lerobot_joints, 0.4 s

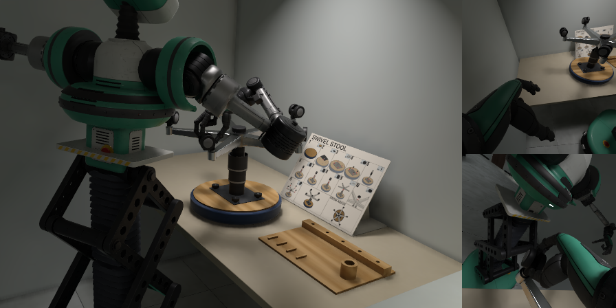R joints 30 54 -29 121 117 -100 -72, 258 -147 350, -24 17 -96, -62 73 29, 35, tips 18 25 123, 24 68 125, 7 81 125, -10 43 56, -22 41 51. L joints 68 101 -76 81 143 -68 -42, 370 521 375, -15 -46 -88, -95 30 1, 93, tips 15 7 124, 24 -101 125, 6 -101 125, -10 -40 66, -21 -39 59. Torso joints 281. Base. Camera -1067 -914 761, 85 44 -29, 47 -88 5
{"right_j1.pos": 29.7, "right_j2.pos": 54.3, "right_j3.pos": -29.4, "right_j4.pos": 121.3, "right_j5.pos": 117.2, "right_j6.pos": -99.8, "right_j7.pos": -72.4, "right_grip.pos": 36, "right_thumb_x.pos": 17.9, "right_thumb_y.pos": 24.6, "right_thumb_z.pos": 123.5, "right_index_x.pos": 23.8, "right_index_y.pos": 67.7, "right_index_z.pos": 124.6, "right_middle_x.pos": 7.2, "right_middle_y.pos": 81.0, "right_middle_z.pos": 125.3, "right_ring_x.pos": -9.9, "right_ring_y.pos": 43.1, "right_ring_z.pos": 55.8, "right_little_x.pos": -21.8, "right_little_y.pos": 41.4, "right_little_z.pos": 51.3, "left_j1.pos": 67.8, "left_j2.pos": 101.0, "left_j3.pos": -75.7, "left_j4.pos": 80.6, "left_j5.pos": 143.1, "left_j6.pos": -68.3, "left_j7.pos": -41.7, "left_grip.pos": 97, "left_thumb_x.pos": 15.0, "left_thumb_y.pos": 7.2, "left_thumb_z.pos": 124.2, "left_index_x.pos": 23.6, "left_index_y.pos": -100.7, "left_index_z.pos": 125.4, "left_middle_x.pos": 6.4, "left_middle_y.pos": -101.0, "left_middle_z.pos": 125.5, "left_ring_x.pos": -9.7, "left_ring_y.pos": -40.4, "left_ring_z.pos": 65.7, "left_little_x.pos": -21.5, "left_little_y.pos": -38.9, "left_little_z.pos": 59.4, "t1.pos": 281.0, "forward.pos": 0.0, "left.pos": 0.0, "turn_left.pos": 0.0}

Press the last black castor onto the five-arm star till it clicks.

{"right_j1.pos": 29.4, "right_j2.pos": 54.2, "right_j3.pos": -29.7, "right_j4.pos": 120.6, "right_j5.pos": 116.1, "right_j6.pos": -99.5, "right_j7.pos": -73.4, "right_grip.pos": 20, "right_thumb_x.pos": 20.9, "right_thumb_y.pos": 66.6, "right_thumb_z.pos": 103.5, "right_index_x.pos": 20.8, "right_index_y.pos": 48.7, "right_index_z.pos": 117.6, "right_middle_x.pos": 5.2, "right_middle_y.pos": 51.0, "right_middle_z.pos": 115.3, "right_ring_x.pos": -10.0, "right_ring_y.pos": 43.4, "right_ring_z.pos": 55.6, "right_little_x.pos": -21.4, "right_little_y.pos": 41.4, "right_little_z.pos": 51.3, "left_j1.pos": 67.8, "left_j2.pos": 100.8, "left_j3.pos": -75.5, "left_j4.pos": 80.4, "left_j5.pos": 142.8, "left_j6.pos": -68.4, "left_j7.pos": -41.5, "left_grip.pos": 97, "left_thumb_x.pos": 15.2, "left_thumb_y.pos": 7.6, "left_thumb_z.pos": 124.5, "left_index_x.pos": 23.6, "left_index_y.pos": -100.9, "left_index_z.pos": 124.8, "left_middle_x.pos": 6.7, "left_middle_y.pos": -101.7, "left_middle_z.pos": 124.9, "left_ring_x.pos": -9.7, "left_ring_y.pos": -40.4, "left_ring_z.pos": 65.3, "left_little_x.pos": -21.3, "left_little_y.pos": -38.9, "left_little_z.pos": 59.4, "t1.pos": 280.6, "forward.pos": 0.2, "left.pos": 0.1, "turn_left.pos": 0.0}
